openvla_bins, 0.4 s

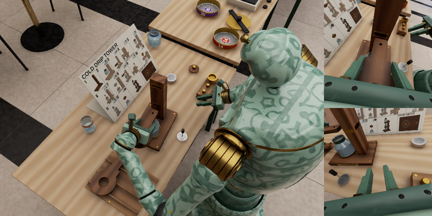R 182 -33 1274, -86 14 49, 18 -82 55, 25. L -70 71 1140, 35 -32 88, 91 35 -23, 63. Base. Camera 1144, 0 -55 -84

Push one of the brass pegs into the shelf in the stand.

178 91 162 127 129 124 59 130 123 134 128 127 126 114 128 128 128
